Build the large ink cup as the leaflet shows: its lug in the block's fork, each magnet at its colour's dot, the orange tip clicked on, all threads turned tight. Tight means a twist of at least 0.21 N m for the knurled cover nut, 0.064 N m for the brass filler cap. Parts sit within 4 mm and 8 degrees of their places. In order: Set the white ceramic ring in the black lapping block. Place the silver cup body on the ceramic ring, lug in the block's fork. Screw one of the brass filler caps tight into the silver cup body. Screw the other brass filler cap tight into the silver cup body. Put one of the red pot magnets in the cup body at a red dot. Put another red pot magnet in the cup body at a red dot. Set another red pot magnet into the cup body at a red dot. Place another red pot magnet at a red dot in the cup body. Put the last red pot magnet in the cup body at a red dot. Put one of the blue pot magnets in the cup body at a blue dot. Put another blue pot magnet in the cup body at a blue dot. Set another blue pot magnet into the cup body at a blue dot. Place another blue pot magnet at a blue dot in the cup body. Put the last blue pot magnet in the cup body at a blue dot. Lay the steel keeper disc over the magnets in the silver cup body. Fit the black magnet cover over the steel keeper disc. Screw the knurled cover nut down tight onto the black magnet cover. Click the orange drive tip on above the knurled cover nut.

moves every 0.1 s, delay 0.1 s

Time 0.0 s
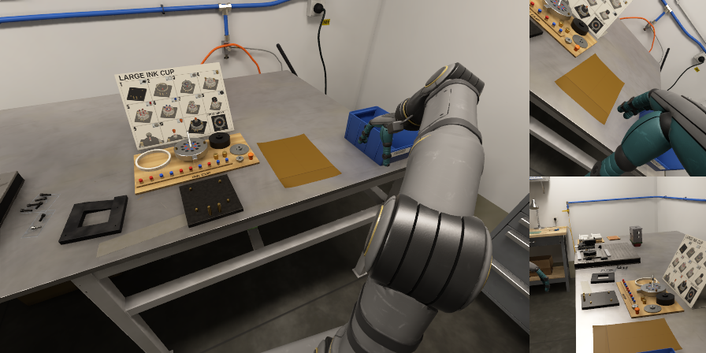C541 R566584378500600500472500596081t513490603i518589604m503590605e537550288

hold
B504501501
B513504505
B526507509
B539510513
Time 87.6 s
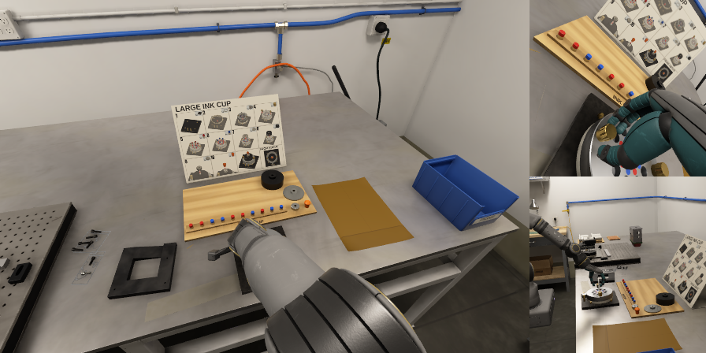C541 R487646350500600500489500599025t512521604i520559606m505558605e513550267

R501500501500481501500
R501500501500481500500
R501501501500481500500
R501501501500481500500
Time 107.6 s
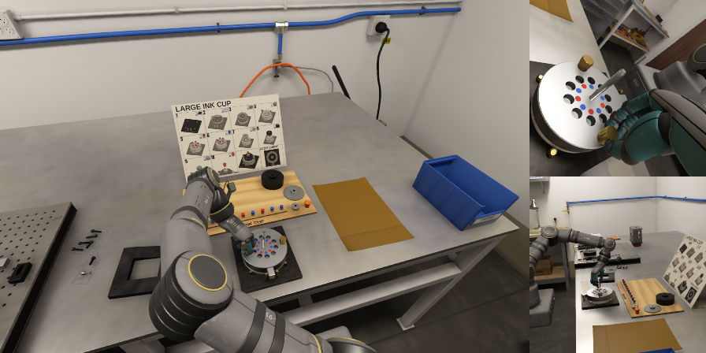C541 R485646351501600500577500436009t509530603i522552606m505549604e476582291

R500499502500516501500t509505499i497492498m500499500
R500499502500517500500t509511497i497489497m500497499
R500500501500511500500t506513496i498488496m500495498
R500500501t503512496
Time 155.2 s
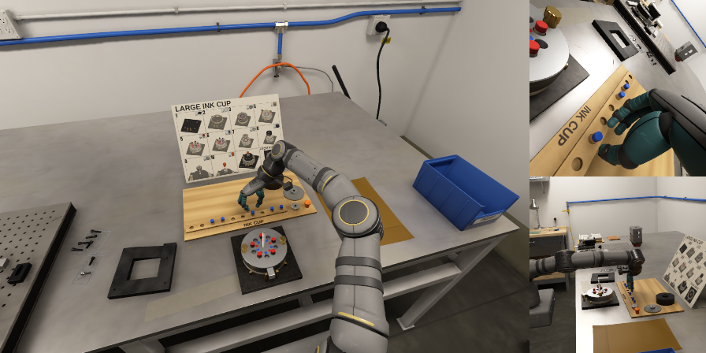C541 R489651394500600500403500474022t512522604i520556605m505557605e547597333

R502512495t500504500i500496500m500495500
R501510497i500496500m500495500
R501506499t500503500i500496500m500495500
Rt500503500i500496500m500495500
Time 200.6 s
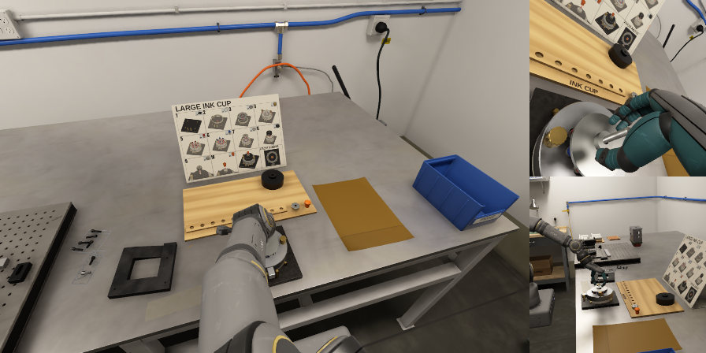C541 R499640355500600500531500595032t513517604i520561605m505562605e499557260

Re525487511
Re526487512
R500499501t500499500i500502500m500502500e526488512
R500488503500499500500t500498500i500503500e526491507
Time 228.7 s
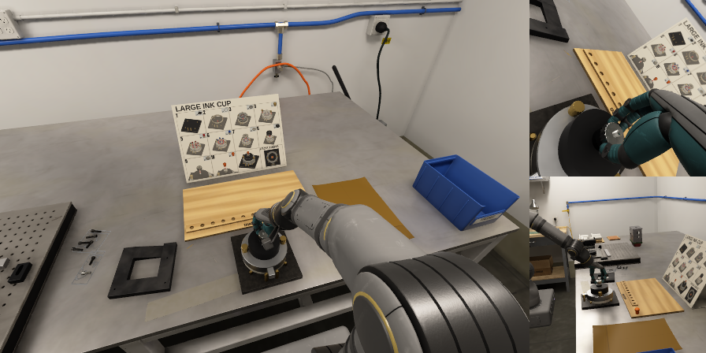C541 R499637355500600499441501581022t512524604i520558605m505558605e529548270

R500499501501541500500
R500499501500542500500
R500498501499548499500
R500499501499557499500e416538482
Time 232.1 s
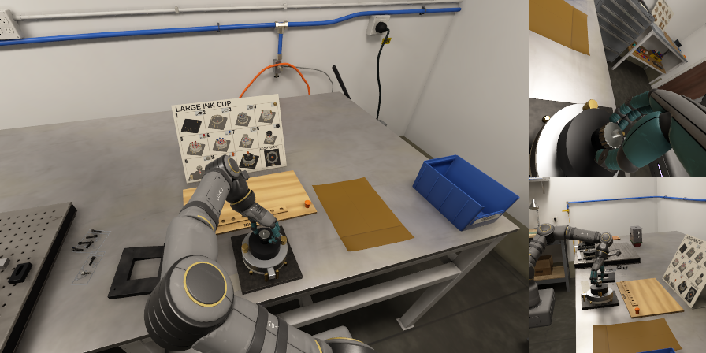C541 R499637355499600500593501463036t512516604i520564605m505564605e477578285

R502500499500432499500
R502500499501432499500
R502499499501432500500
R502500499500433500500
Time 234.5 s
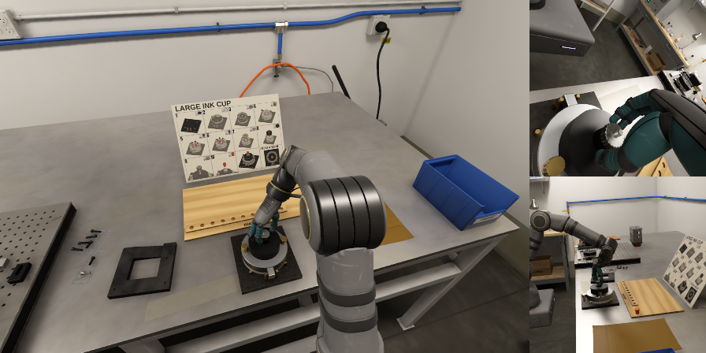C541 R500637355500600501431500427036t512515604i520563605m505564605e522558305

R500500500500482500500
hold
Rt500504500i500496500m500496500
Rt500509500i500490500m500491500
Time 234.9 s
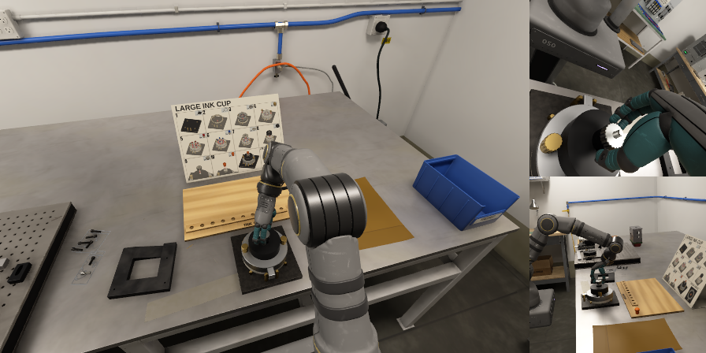C541 R500637355500600500460500408036t512515604i520563605m505564605e520561309

Rt501503500i500498500m500499500
Rt501509499i500497499m500497499
Rt502514496i499494498m500494497
Rt502518495i499492498m499491497
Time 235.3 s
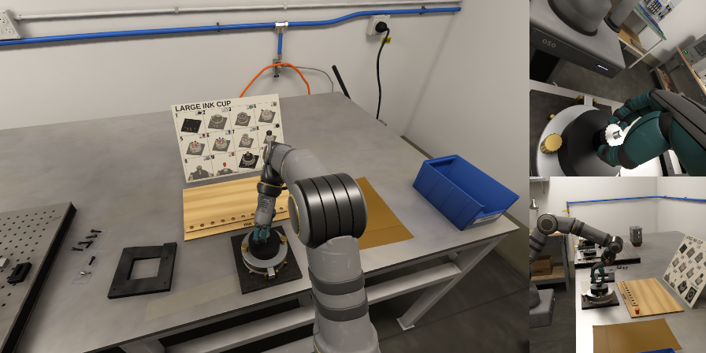C541 R500637355500600500460500408025t513522604i520558605m506560605e520561309

Rt501515495i499492498
Rt501517495i499490498m499489497
Rm500489497
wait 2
R500500501500522500500
R500500500500545500500
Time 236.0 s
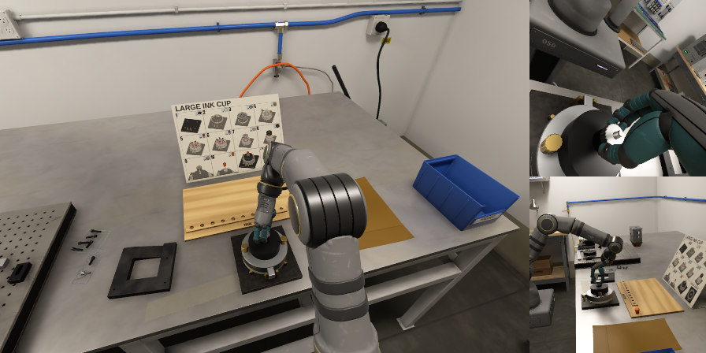C541 R500637355500600500460500408022t513523604i520557605m505558605e520561309

R501500500500562500500
R501499500500566500500
R501499500500567500500
R501500500500567500500
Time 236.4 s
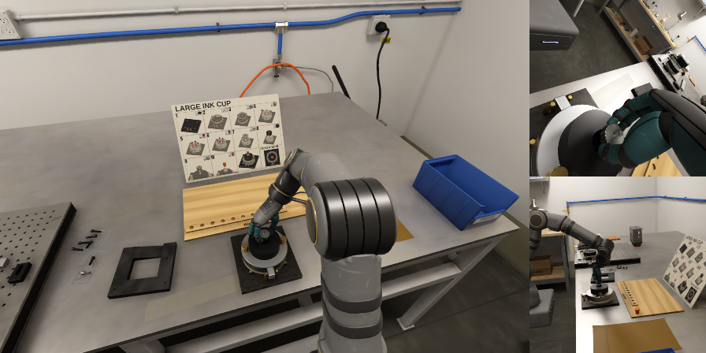C541 R500637355500600500410501457022t513523604i520557605m505558605e524555301

R500500500500567501500
R500500500500567501500
R500500500500567500500
R501500500500566500500
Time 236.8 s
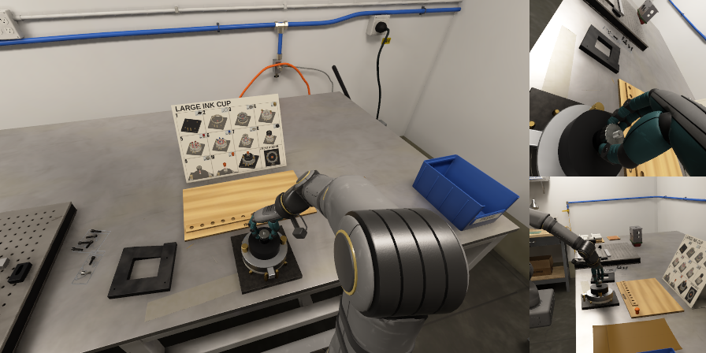C541 R499637355500600500407500537022t513523604i520557605m505558605e529549284

R501500500500558500500
R501499500501549500500e492500471
R501499501501543500500
R500499501501541500500
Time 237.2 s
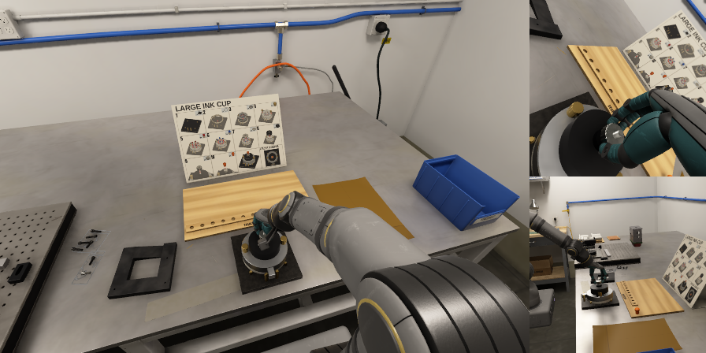C541 R499637354500600499452501588022t512523604i521557605m505559605e531548270

R500499501500540500500
R500499501500540500500
R500499501500545500500e440517482
R501499501500554500500
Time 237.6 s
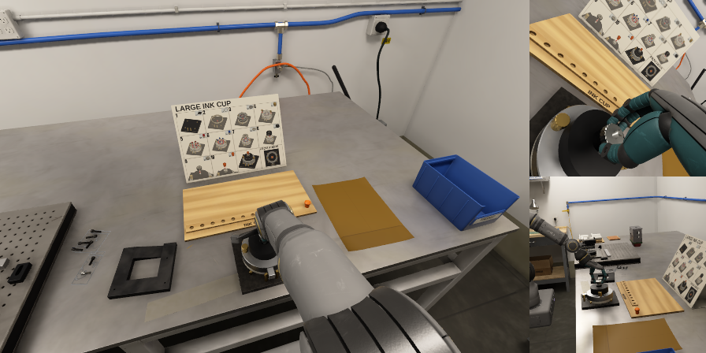C541 R499637355500600500499500600022t512523604i521557605m505559605e519550263

R501500501500561499500
R501501501499566499500
R501501501499567500500
R501501501500567500500
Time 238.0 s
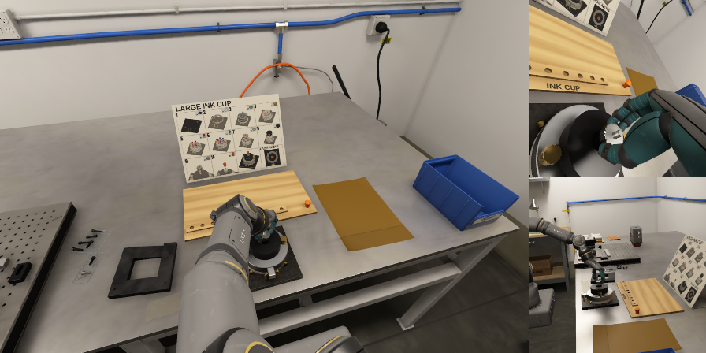C541 R499637355500600500558500581022t513523604i521557605m505559605e494561260

R502500501500567500500
R502500501500567500500
R502500501499567500500
R502500501499567500500
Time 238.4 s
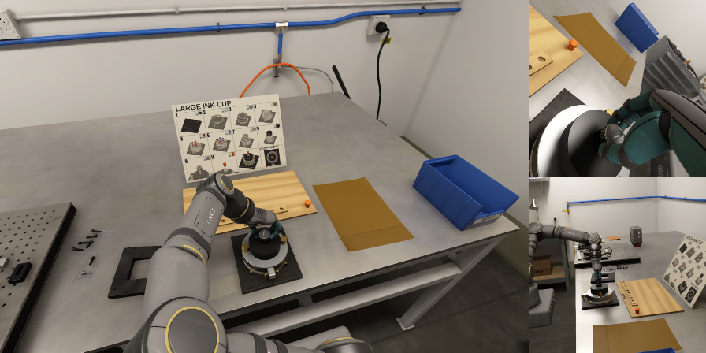C541 R499637355500600501600500503022t512523604i520557605m505558605e477576272

R502500501499567501500
R502500501500566501500e509515554
R502500500500556501500t501510497i499495498m500494498e515502543
R502499500500535501500t500501500i500499500m500499500
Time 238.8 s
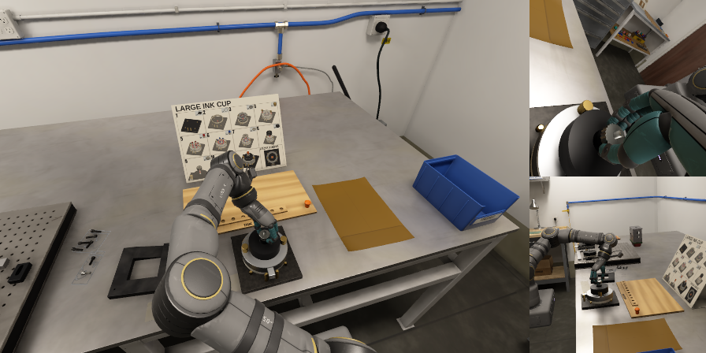C541 R500637356501600500571500430022t512523604i520556605m505559605e475584292

R501499500500516501500t501499500i500501500m500501500
Rt501499500i500502500m500502500
Rt501499500i500503500m500502500
Rt501498500i500503500m500503500
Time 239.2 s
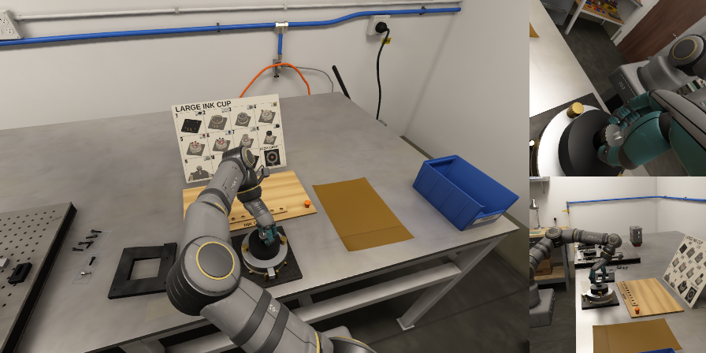C541 R500637356500600500554500416027t512520604i521558605m505560605e478584298

Rt501495500i500505500m500504500
Rm500502500
hold
R500500501500489500500
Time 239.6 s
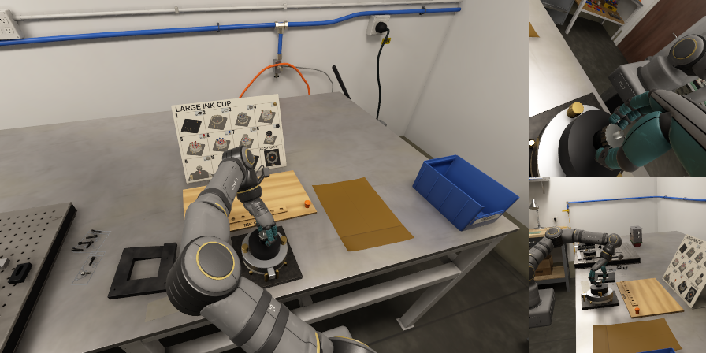C541 R500637356500600500554500416035t513516604i521563605m505564606e478584298

R500500501500468500500
R499500500500449500500e493486463
R499499499500438500500
R500499499500434500500
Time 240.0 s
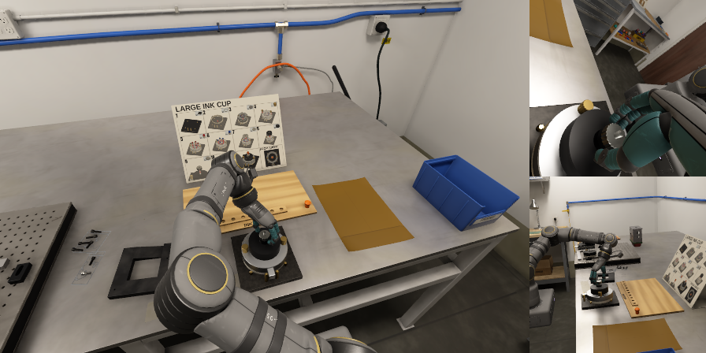C541 R499638356500600500582500443036t513515604i521563605m505564605e477582292

R500499499500432499500
R500499500500432499500e520468445
R500499499501432499500
R501500499500432500500
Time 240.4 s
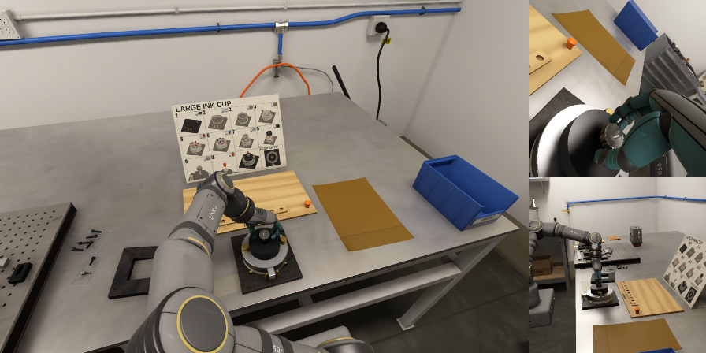C541 R499637355500600500598500521036t513515604i520564605m505564605e479573274

R501500499500432500500
R501500500500433500500
R500500500501433500500
R500502499501438500500
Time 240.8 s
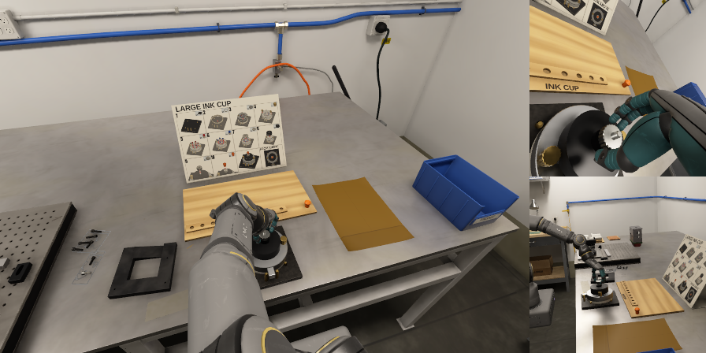C541 R499636355500600500559500581036t513515604i520564605m505564605e496559261

R501503499500446500500e562478510
R501503499500455500500
R502501501500459500500e543491515
R502502501500461499500
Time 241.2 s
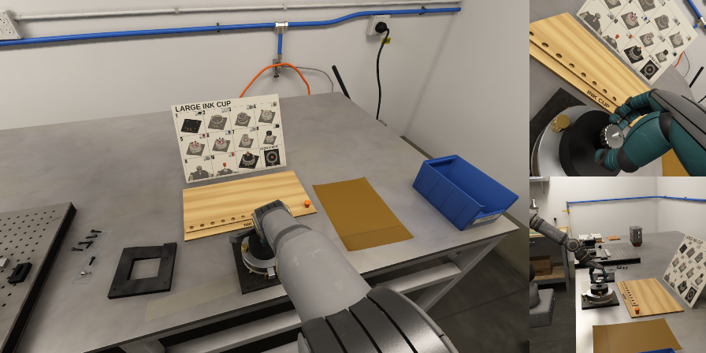C541 R499637355500600500488500599036t513515604i520564605m505564605e519550263

R503501501500461499500
R502501501500460500500
R501500501500454500500
R501499502501445501500
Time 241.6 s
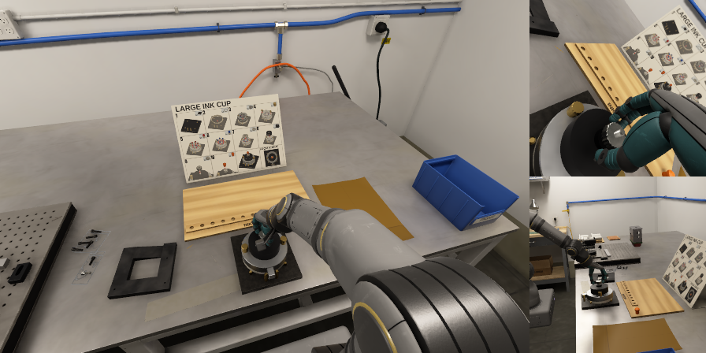C541 R499637354501600499450501586036t513515604i520564605m505564605e529548269

R501499503501438501500
R501499503501434501500
R501499503500433501500
R502500502500432501500
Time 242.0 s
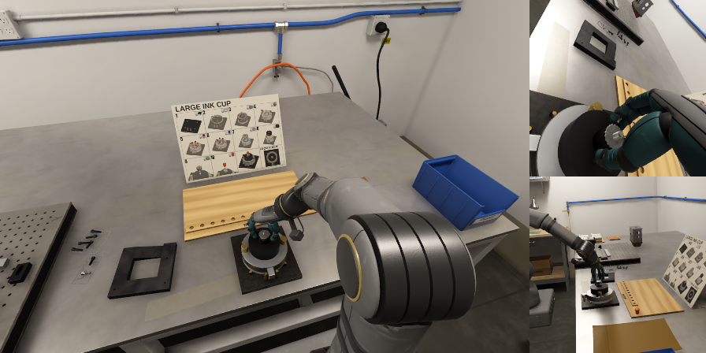C541 R499637355501600500406501533036t513515604i520564605m505564605e529549283

R502500501500432500500
R501500501500433500500
R500500501500433500500
R500500501499434500500
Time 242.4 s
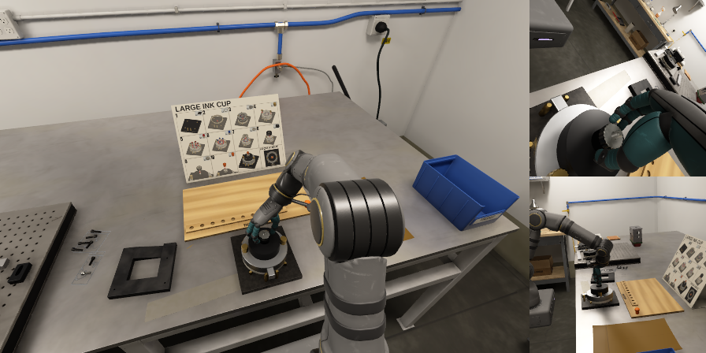C541 R499637355500600501417500444036t513515604i520564605m505564605e526555300

R500500501499448500500
R500500501499470500500
hold
Rt500501500m500499500
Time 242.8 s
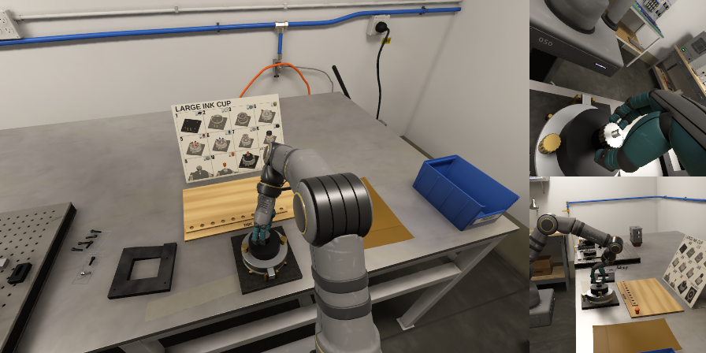C541 R499637355499600500459499409036t513515604i520564605m505564605e522561310

Rt500506500i499494500m500494500
Rt500510500i499490500
Rt500504500i500495500m500494500
Rt500499500i501500500m500494500
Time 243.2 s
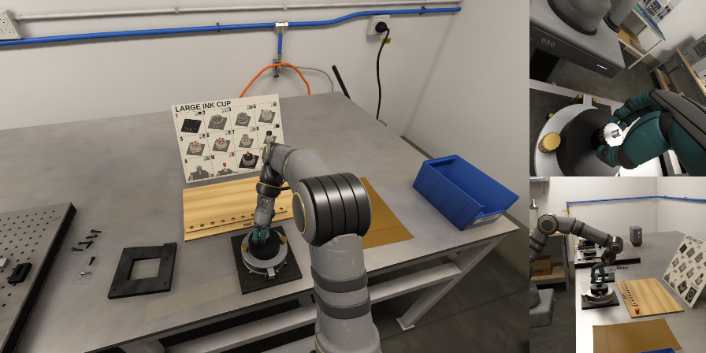C541 R499637355500600500460499408025t513521605i520558606m505559606e522561310

Rt500504499i500497499m500498499
Rt501512497i499493498m500495497
Rt501516496i499492498m500494497
hold
Rt501513497
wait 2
R501499500500522500500
R502500501500545499500
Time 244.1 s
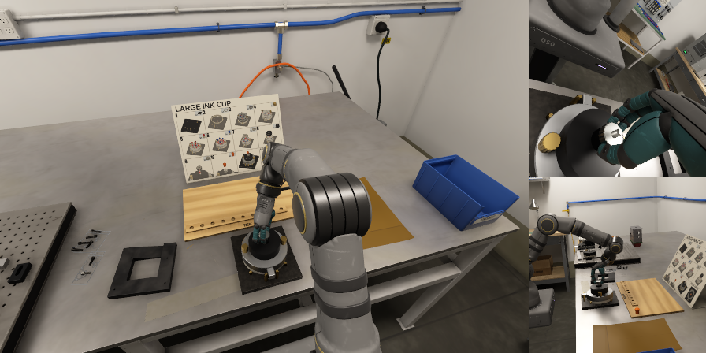C541 R499637355500600500459500409023t513522604i521557605m506557605e522561310

R502499501500561500500
R502499501500566500500t502514496i498492498m499493498
R502499500500567500500t502516495i498491498m499492497
R502499500500568500500t503518495i498490498m499491497
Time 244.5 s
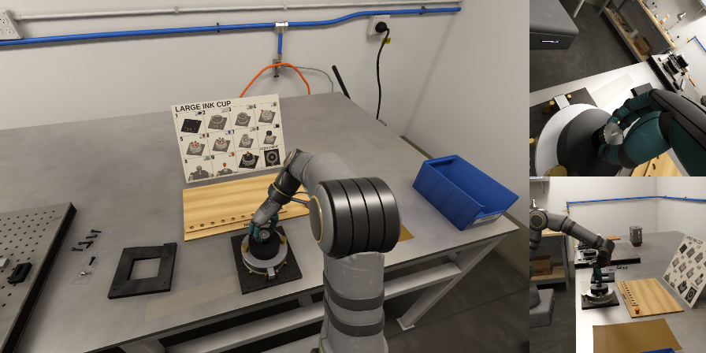C541 R499637355500600500409500457023t512522604i521557605m505557605e526556302

R502499500500567500500t503519494i498489497
R502500500500567500500
R502500500500567500500t502518494
R502500499500565500500
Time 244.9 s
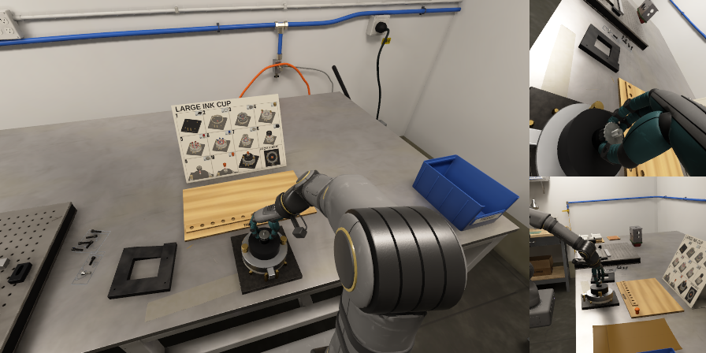C541 R500637355501600499407501537022t513523604i520558605m505557605e529549285

R502500499501557500500
R502499500501549500500e492500469
R502499500501543500500
R501499500501541500500
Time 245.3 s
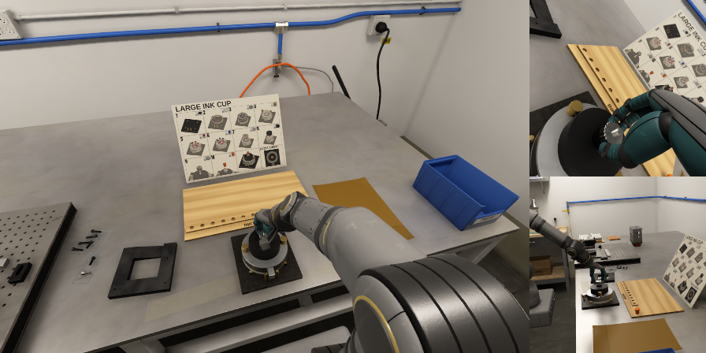C541 R500637355500600499446500584022t513523604i521558605m504557605e530548270

R500499500500540500500
R501499500500540499500
R501499500500544499500t500514496i498489497m501492497
R501499500500553499500t500516495i498488497m501491497
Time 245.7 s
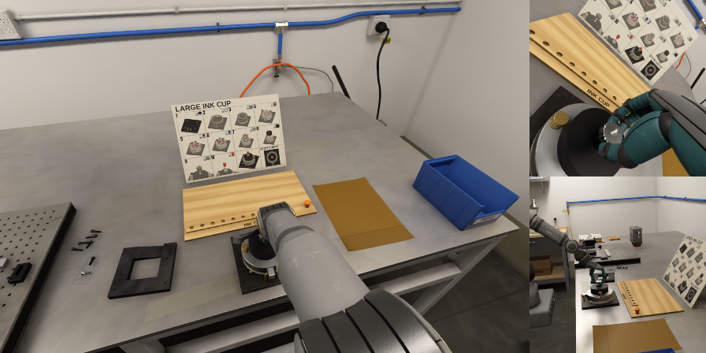C541 R500637355499600500493500600022t513523604i521558605m505557605e518550263

R501500500500561500500t501517495e418543489
R501500500499566500500
R500500500499567500500t501518494
R500500500499568500500
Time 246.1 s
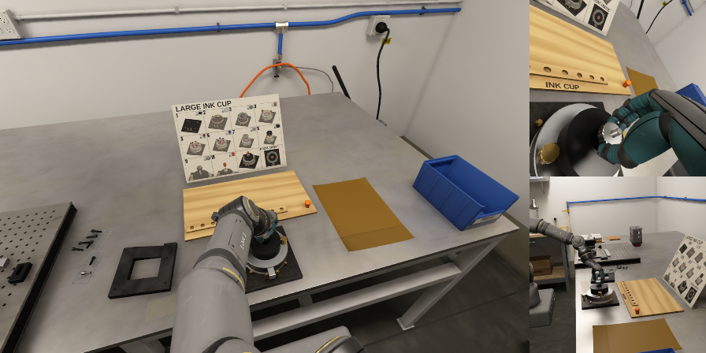C541 R500637355500600500566500575022t513522604i521557605m506557605e492563258

R500500500500567500500
R500500500500567500500
R500500501500567500500
R500500501499567501500
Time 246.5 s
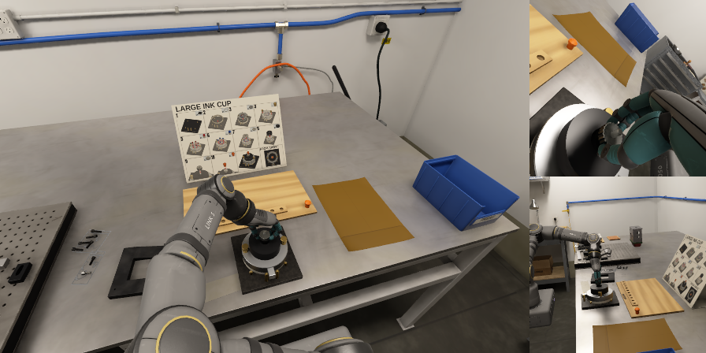C541 R500637355500600500599500513022t513522604i521557605m506556605e475578271

R500500501499567501500
R500500501500567501500e513507556
R500499501500556501500t502511498i499495499m499496499e518497544
R500499501500535501500t501501500i500499500m500499500
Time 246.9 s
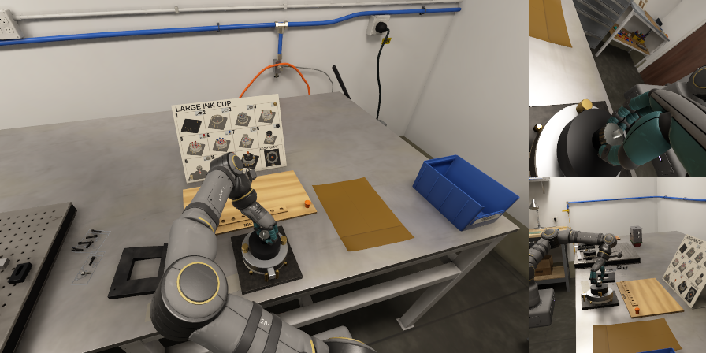C541 R500638355501600500571500429022t511521604i521556605m506556605e474586291

Rt501499500i500501500m500501500
R500499501500504501500t501499500i500502500m501502500
Rt501499500i500503500m500502500
Rt500498500i500503500m500503500
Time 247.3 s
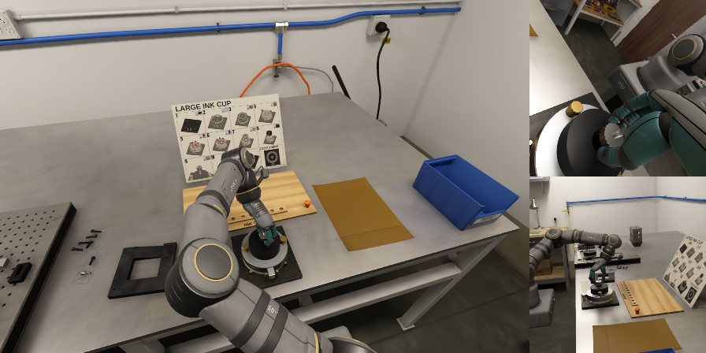C541 R499638355501600500554499416026t512519604i521558605m506558605e478585298

Rt501495500i500505500m500506500
Rt501496500i499504500m500505500
hold
R501499500500498500500
